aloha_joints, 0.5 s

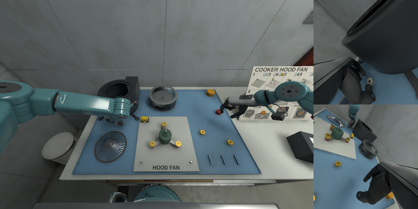R joints 52 76 -50 102 100 -55 -36, 471 -358 903, 0 0 -100, 63 78 0, 19, tips 15 23 124, 16 71 125, 6 43 74. L joints 91 33 -113 108 55 -98 149, 466 227 821, 0 0 -100, -40 -92 0, 17, tips 16 -24 106, 17 -69 107, 6 -43 75. Torso joints 279. Base. Head 0 49. Camera 157 0 1332, 66 0 -75, 0 -100 0
[1.594, 0.570, -1.970, 1.881, 0.965, -1.714, 2.596, 0.18, 0.016, -0.024, 0.106, 0.017, -0.069, 0.107, 0.006, -0.043, 0.075, 0.908, 1.331, -0.881, 1.780, 1.742, -0.953, -0.626, 0.20, 0.015, 0.023, 0.124, 0.016, 0.071, 0.125, 0.006, 0.043, 0.074, 0.279, 0.000, 0.000, 0.000, 0.000, 0.851]

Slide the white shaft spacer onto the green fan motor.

[1.555, 0.547, -1.962, 1.827, 0.969, -1.716, 2.635, 0.13, 0.017, -0.028, 0.106, 0.017, -0.066, 0.107, 0.006, -0.043, 0.075, 0.908, 1.331, -0.881, 1.780, 1.742, -0.953, -0.626, 0.20, 0.014, 0.022, 0.124, 0.016, 0.072, 0.125, 0.006, 0.043, 0.074, 0.279, 0.000, 0.000, 0.000, -0.003, 0.852]
